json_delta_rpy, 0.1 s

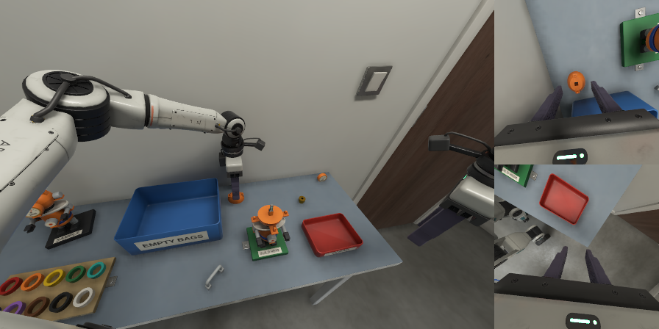R 421 -320 178, 0 0 -100, 71 -70 0, 45. L 549 158 63, 0 0 -100, -94 -34 0, 73. Base. Head 13 40. Camera 153 19 529, 75 17 -64, 23 -97 0

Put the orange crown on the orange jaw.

{"left": {"position": {"x": 0.0, "y": 0.1, "z": -8.4}}}
